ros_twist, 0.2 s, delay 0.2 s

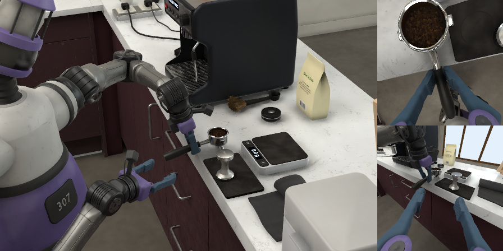R 342 194 107, 18 96 -21, 96 -22 -19, 62. L 316 445 34, 19 21 -96, 72 -70 -1, 15. Camera 1050 -983 1067, -40 76 -51, 89 45 -2

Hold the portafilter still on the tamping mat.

right_twist: {linear: {x: -0.004, y: 0.129, z: -0.094}, angular: {x: -0.04, y: 0.11, z: 0.11}}
right_gripper: {position: 0.055}
left_twist: {linear: {x: 0.050, y: -0.027, z: -0.001}, angular: {x: 0.00, y: 0.04, z: 0.71}}
left_gripper: {position: 0.000}
